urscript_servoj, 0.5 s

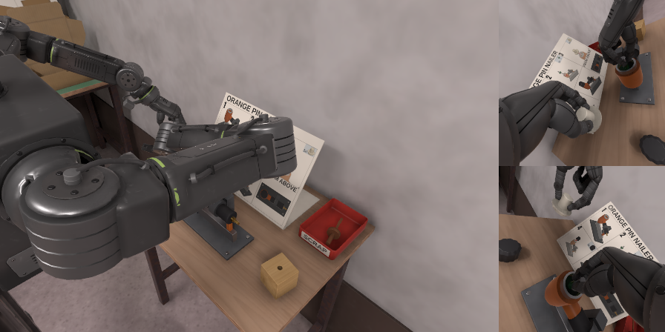R joints 82 4 -113 102 36 -66 93, 430 123 185, 1 0 -100, 90 43 1, 4, tips 13 31 105, 20 44 106, 5 50 105, -9 36 48, -18 35 44. L joints 95 73 -119 111 89 -31 -10, 471 277 229, -1 0 -100, -71 70 0, 18, tips 13 -23 104, 21 -52 106, 5 -54 105, -9 -36 47, -19 -35 43. Torso joints 867. Base. Camera 32 -501 795, 55 55 -63, 71 -70 1
servoj([1.4236, 0.0628, -1.9655, 1.7735, 0.6227, -1.1457, 1.6191]) # right
rq_move(244) # right
set_thumb([0.013, 0.031, 0.105]) # right
set_index([0.020, 0.044, 0.106]) # right
set_middle([0.005, 0.050, 0.105]) # right
set_ring([-0.009, 0.036, 0.048]) # right
set_little([-0.018, 0.035, 0.044]) # right
servoj([1.6663, 1.2816, -2.0797, 1.9406, 1.5579, -0.5363, -0.1816]) # left
rq_move(199) # left
set_thumb([0.013, -0.023, 0.104]) # left
set_index([0.021, -0.052, 0.106]) # left
set_middle([0.005, -0.054, 0.105]) # left
set_ring([-0.009, -0.036, 0.047]) # left
set_little([-0.019, -0.035, 0.043]) # left
set_torso([0.867])
set_base([0.000, 0.000, 0.0000])

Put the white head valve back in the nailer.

servoj([1.4106, 0.0571, -1.9703, 1.7577, 0.6117, -1.1391, 1.6195]) # right
rq_move(255) # right
set_thumb([0.013, 0.040, 0.102]) # right
set_index([0.019, 0.040, 0.105]) # right
set_middle([0.005, 0.044, 0.103]) # right
set_little([-0.018, 0.034, 0.045]) # right
servoj([1.6657, 1.2813, -2.0794, 1.9387, 1.5612, -0.5360, -0.1851]) # left
rq_move(246) # left
set_thumb([0.014, -0.031, 0.102]) # left
set_index([0.019, -0.047, 0.104]) # left
set_middle([0.005, -0.051, 0.104]) # left
set_little([-0.018, -0.035, 0.043]) # left
set_base([0.000, 0.000, 0.0001])
